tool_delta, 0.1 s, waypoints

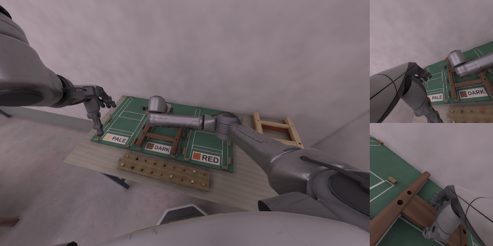R -125 602 547, -1 100 -3, 23 3 97, 54, tips 13 14 134, 25 84 135, 6 84 135, -11 85 131. L -254 296 274, 0 100 0, 18 0 -98, 104, tips 9 10 133, 25 -112 135, 6 -113 135, -11 -113 131. Base. Camera 637, 0 77 64, 100 0 0

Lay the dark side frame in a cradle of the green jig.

R499500501500500500485t502544486i498475494m500487497r500495499 L500500500500500500500 B500500500
